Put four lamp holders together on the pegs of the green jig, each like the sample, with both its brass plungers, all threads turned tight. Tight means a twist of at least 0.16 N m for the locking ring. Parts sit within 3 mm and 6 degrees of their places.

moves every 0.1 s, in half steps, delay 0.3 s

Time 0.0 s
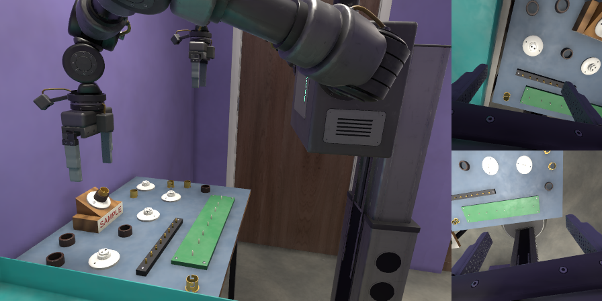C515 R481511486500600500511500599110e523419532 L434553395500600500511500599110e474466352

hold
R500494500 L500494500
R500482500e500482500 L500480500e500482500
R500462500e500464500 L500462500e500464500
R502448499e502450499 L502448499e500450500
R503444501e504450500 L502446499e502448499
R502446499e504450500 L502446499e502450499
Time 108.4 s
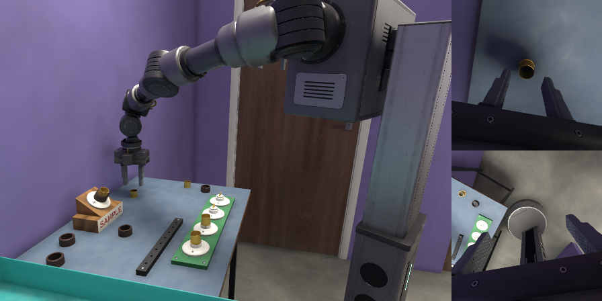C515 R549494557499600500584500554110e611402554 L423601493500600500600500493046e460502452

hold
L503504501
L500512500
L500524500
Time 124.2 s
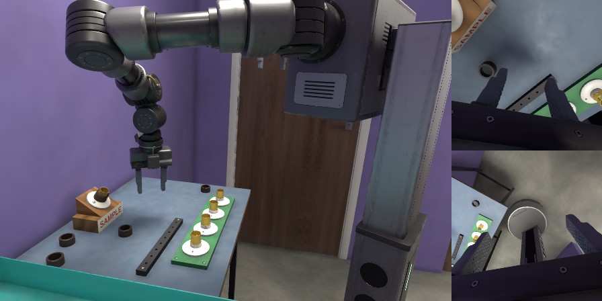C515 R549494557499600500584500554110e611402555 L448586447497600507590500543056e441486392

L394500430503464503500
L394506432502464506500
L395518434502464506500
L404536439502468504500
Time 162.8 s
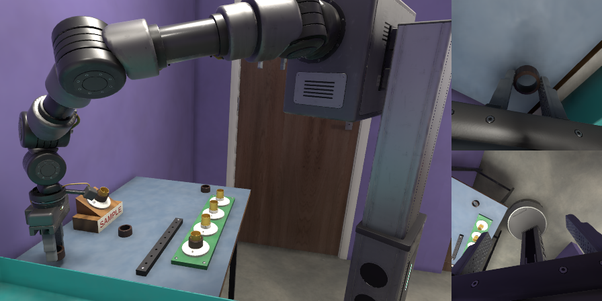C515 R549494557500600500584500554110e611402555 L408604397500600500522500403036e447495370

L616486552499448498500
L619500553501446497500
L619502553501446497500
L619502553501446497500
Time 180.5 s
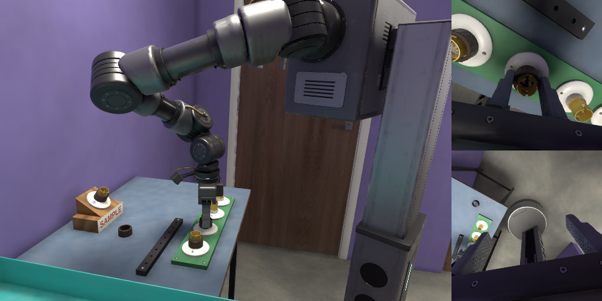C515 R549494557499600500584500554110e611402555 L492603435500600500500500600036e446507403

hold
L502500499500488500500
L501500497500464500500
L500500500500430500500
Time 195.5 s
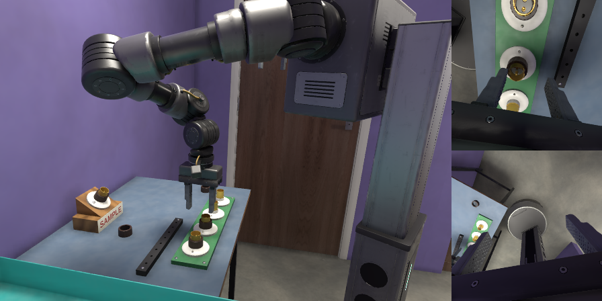C515 R549494557499600500584500554110e611402555 L486593434500600500403500523056e443499400

L383500492500400500500
L385502491500402500500
L387512490501406502500
L394530491499410503500
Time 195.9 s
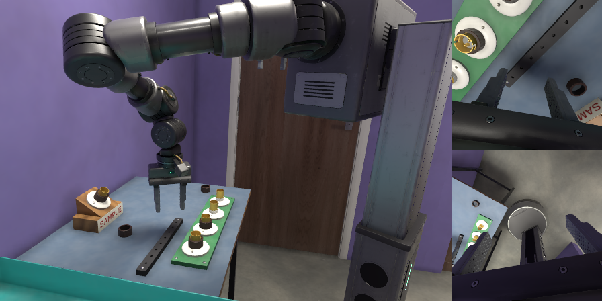C515 R549494557499600500584500554110e611402555 L465593433500600500408500461056e443492386

L412542492498424501500
L435540495500446500500
L464526498501470502500
L485512500501486502500
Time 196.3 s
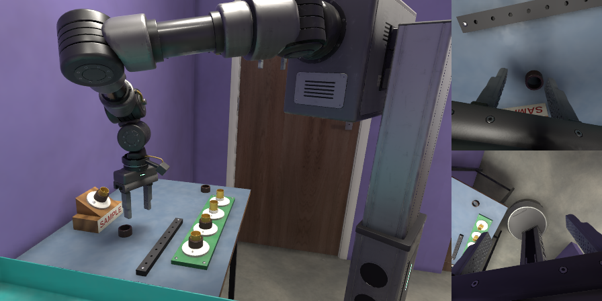C515 R549494557499600500584500554110e611402555 L443597431500600500450500413056e444492381

hold
hold
hold
L500510500
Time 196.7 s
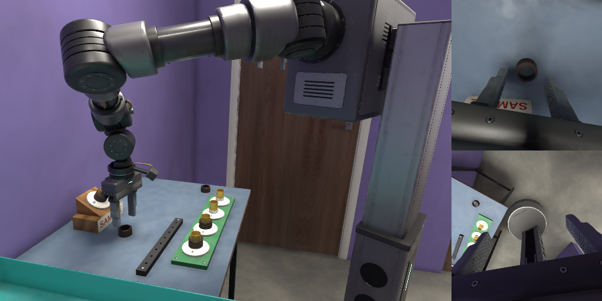C515 R549494557499600500584500554110e611402555 L436601431500600500468500405056e444495382

L498520501
L498530501
L498534501
L500532500
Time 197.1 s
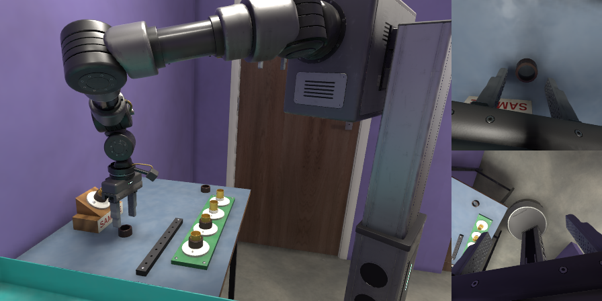C515 R549494557499600500584500554110e611402555 L436602431500600500468500405056e444496382

L502526499
L500516500
L500510500500500500460
L500502500500500500460e498494505
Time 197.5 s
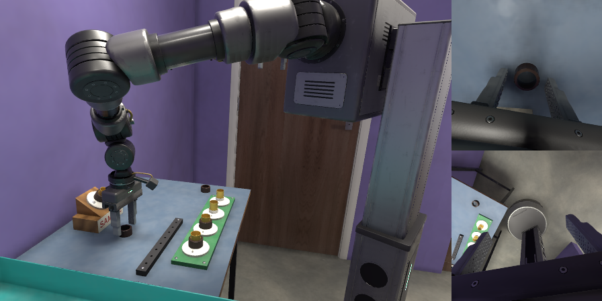C515 R549494557499600500584500554110e611402555 L436609431500600500468500405056e445499384

L500500500500500500460
L501498502500500500460
L500500500500500500462
L500500500
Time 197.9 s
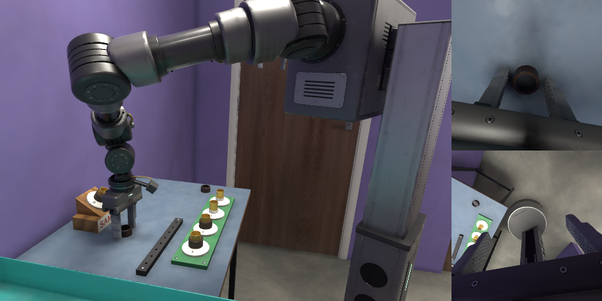C515 R549494557499600500584500554110e611402555 L436610431500600500468500405045e445501385

L500498500
L500484500
L503466503501496502500
L519438509500484500500
L540420517498468501500
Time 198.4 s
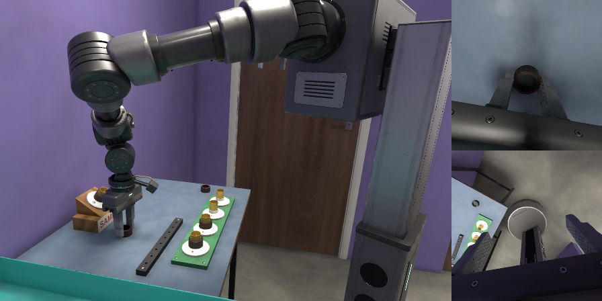C515 R549494557499600500584500554110e611402555 L436610431501600500468500405036e445500386

L567420530498444501500
L594438540500424500500
L608464547499412498500
L614486551499406498500e495518563
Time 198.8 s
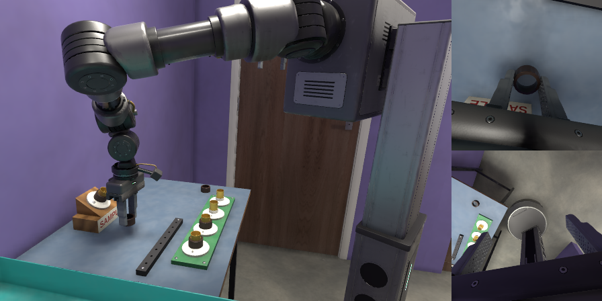C515 R549494557500600500584500554110e611402555 L439600432500600500478500403036e444495383

L616498552499404498500e496524582
L617500554500404500500e498520597
L618500551500404500500e502512615
L615500550500404500500e509502631
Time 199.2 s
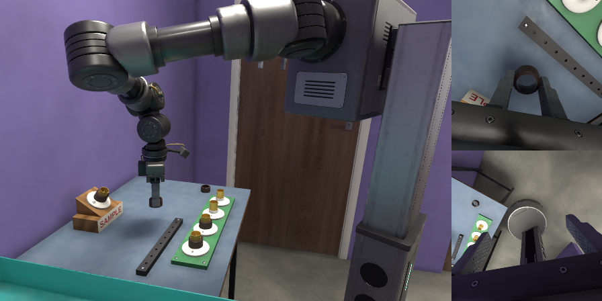C515 R549494557499600500584500554110e611402555 L459591441500600500532500405036e443496389

L607502545500410500500e516498633
L594504542499418498500e525500622
L570512531499438498500
L548518521499460498500
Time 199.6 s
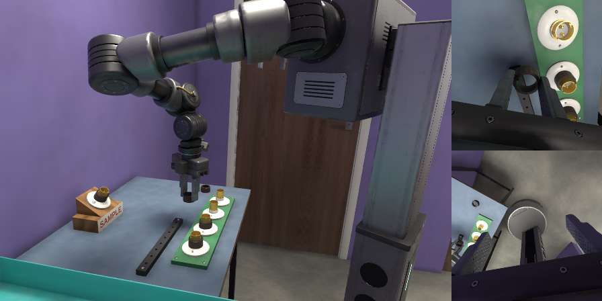C515 R549494557500600500584500554110e611402555 L482592451499600500583501444036e444498411

L523516508500480500500
hold
hold
hold
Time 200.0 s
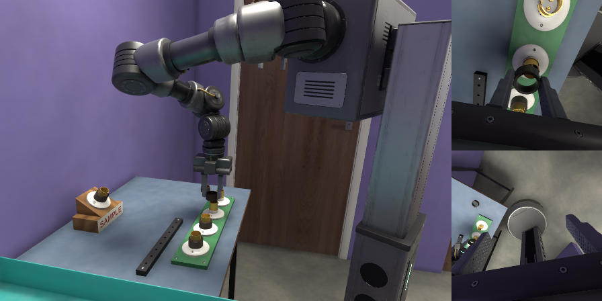C515 R549494557499600500584500554110e611402555 L496594457500600499599500484036e448500429

hold
L500502500
L498506501
L498510501
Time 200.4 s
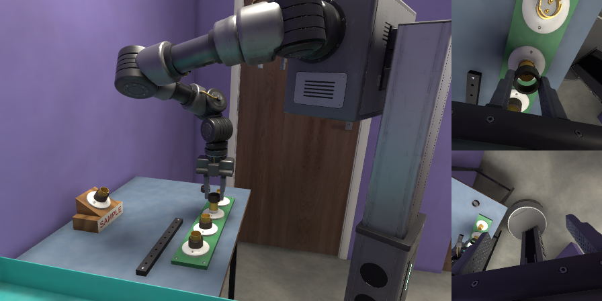C515 R549494557499600500584500554110e611402555 L497595458500600500599500488036e449501430

L498512501
L500514500
L502514499
L502512499
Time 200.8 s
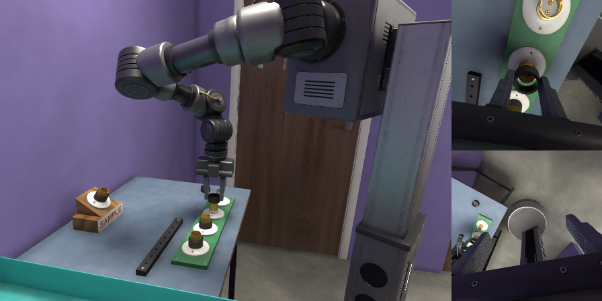C515 R549494557499600500584500554110e611402555 L497596458500600500599500488036e449502430

L500512500
L500512500
L500512500
L500512500
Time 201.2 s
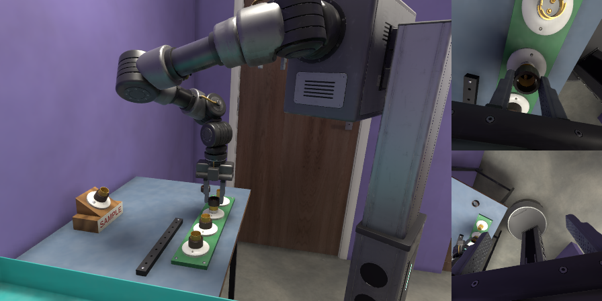C515 R549494557499600500584500554110e611402555 L497598458500600499599500488036e450504429

L500512500
L500512500
L500512500
hold
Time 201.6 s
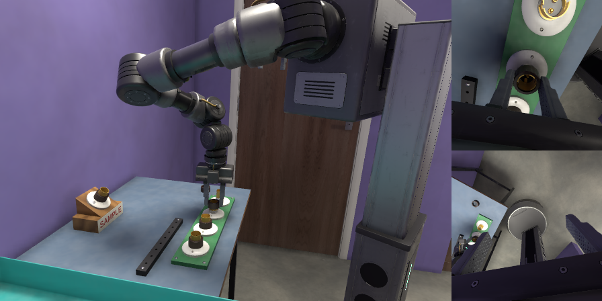C515 R549494557499600500584500554110e611402555 L497601458500600500599500488036e450506429

hold
L500500500
hold
hold
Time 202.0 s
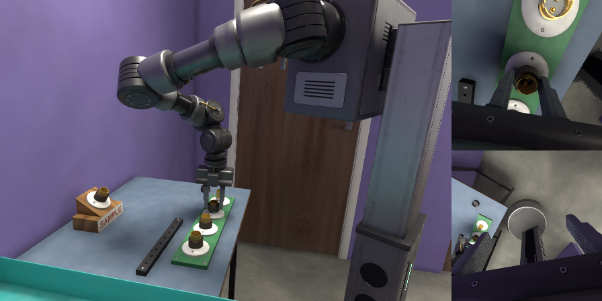C515 R549494557499600500584500554110e611402555 L497603458500600500599500488036e450508428

hold
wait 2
L500500500500524500500
L500500500500550500500
L500500500500584500500
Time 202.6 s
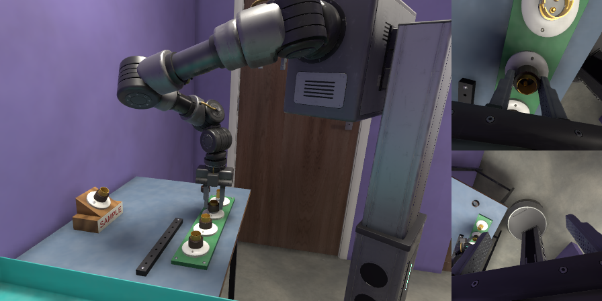C515 R549494557499600500584500554110e611402555 L497603458500600500599500488036e450508428

L500500500500606500500
L502500499500620500500e498486512
L502500499500624500500
L502500499500626500500
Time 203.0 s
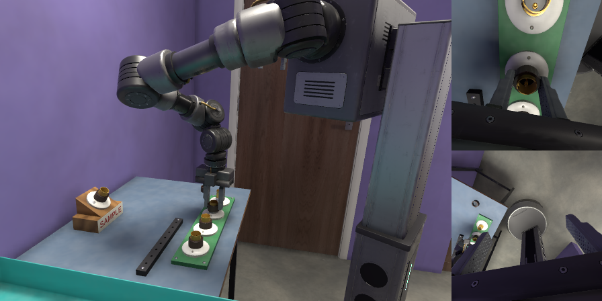C515 R549494557499600500584500554110e611402555 L497603458500600500591500459036e450507429

L502500499499626498500e498484512
L502500499499624498500
L500500500500622500500
L500500500500624500500
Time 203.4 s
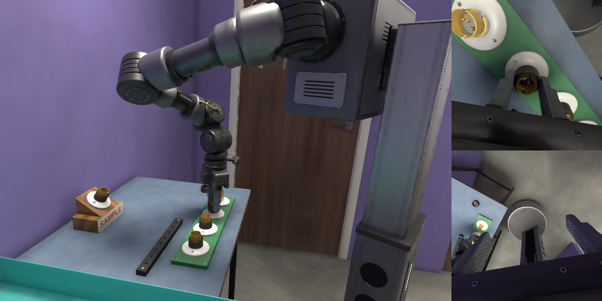C515 R549494557499600500584500554110e611402555 L497603458500600500532500405036e450505431

L500500500500624500500e501486513
L500500500500624500500
L502500499500624500500e499496503
L502500499499624498500
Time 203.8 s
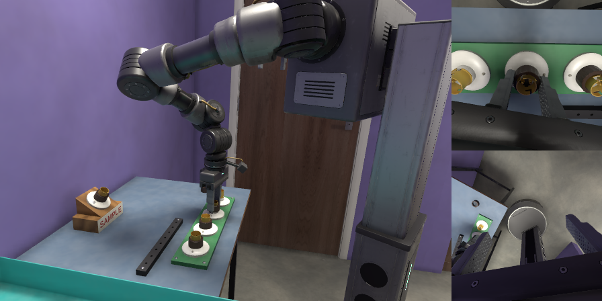C515 R549494557500600500584500554110e611402555 L497603458500600500451500413036e450502433

L502500499499624498500
L500500500500624500500
L500500500500626500500e497506493
L500500500500626500500
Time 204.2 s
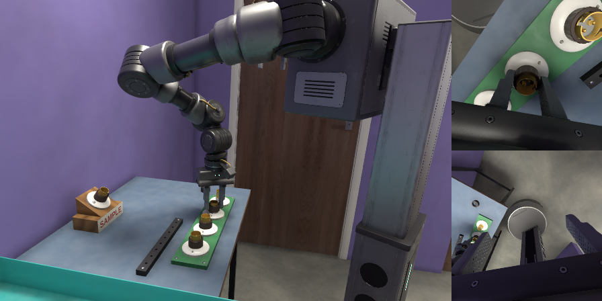C515 R549494557500600500584500554110e611402555 L497603458500600500402500478036e450501434

L500500500499626498500
L499500498500622500500
L500500500500622500500e501498502
L500500500500624500500e499508492
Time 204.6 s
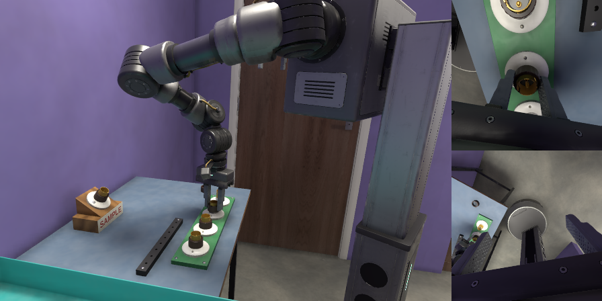C515 R549494557499600500584500554110e611402555 L497603458500600500419500559036e450501434

L500500500499620498500
L500500500500602500500
L500500500500576500513
L500500500500542500500
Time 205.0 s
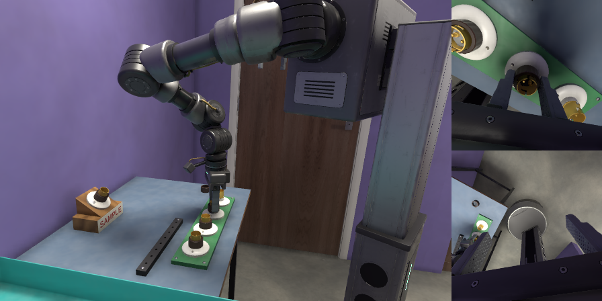C515 R549494557499600500584500554110e611402555 L497603458500600500489500599036e450501434

hold
hold
L500500500500496500500
L500500500500476500500
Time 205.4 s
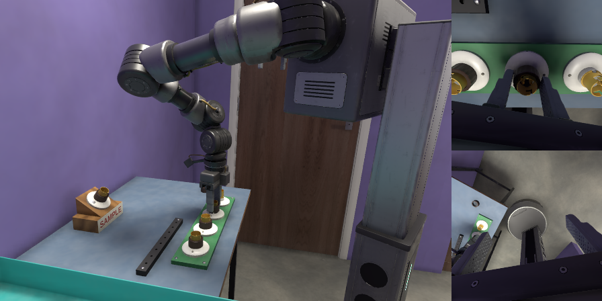C515 R549494557499600500584500554110e611402555 L497603458500600500542500591047e450500434

L500500500500448500500
L499500498500414500500
L499500498500388500500
L501500497500374500500
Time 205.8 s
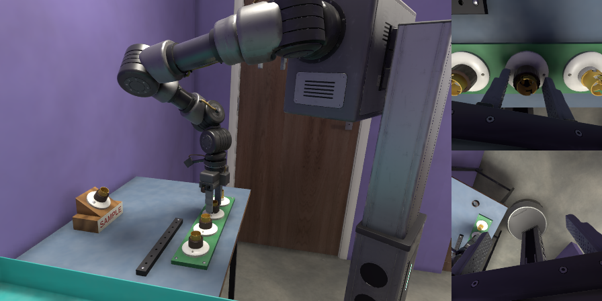C515 R549494557499600500584500554110e611402555 L497603458500600500539500592049e450500434

L500500500500370500500e500510491
L502500499500370500500
L501500502498370501500
L502500499498370501500
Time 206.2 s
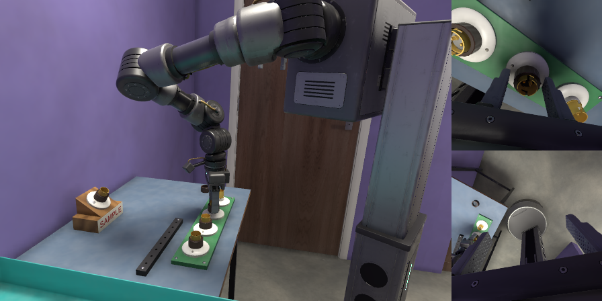C515 R549494557499600500584500554110e611402555 L497603458500600500471500596049e450503431

L500500500501370502500
L499500498501368502500e500512491
L500500500500370500500
L500500500500370500500
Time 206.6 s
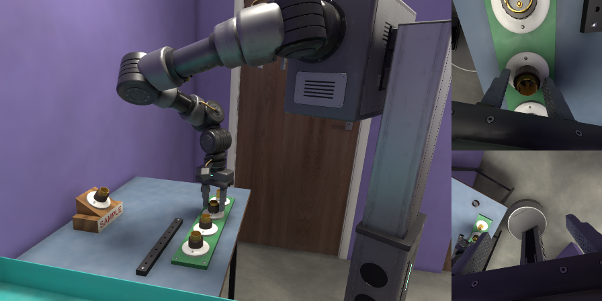C515 R549494557499600500584500554110e611402555 L497603458500600500408501540049e450506430

L500500500500370500500
L500500500500370500500
L500500500500370500500e502506495
L500500500498372501500
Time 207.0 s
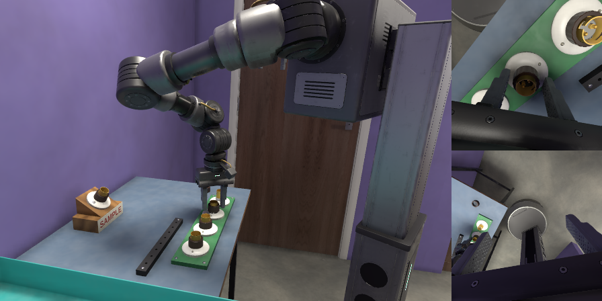C515 R549494557499600500584500554110e611402555 L497603458500600500411500454049e450508427

L500500500498370501500
L501500502500370500500e501500502
L500500500501370502500e499492507
L500498500501370502500
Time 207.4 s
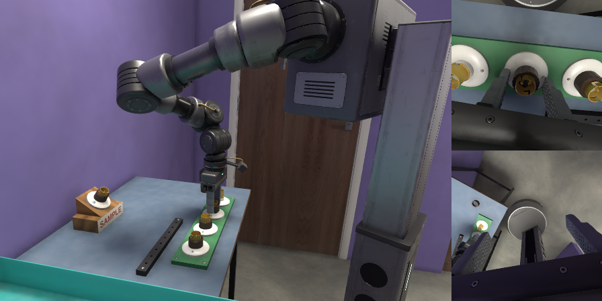C515 R549494557499600500584500554110e611402555 L497603458500600500479500402049e451510426

L502500499500368500500
L502500499499370498500e501508493
L500500500500370500500e497490508
L500500500500370500500
